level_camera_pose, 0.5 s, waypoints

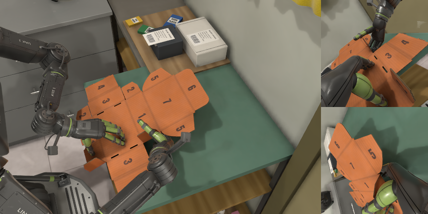R -42 881 650, -52 6 85, 53 80 27, 96, tips 15 -11 123, 21 104 125, 4 104 125, -13 105 122, -28 103 103. L -193 951 620, 36 93 -1, -92 35 -16, 96, tips 15 8 124, 21 -104 125, 4 -106 125, -13 -107 122, -28 -105 102. Base. Camera 1728, -1 77 64, 100 1 0
R490720412448506585553580527096t500500500i500500500m500500500r500500500l500500500 L452738405536593499408535484096t500500500i500500500m500500500r500500500l500500500 B500500500

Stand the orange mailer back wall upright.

R489720412448506585553580527096t500500501l499499500 L453739405501599488402499482096t500502499i500499500m500500501l501499500
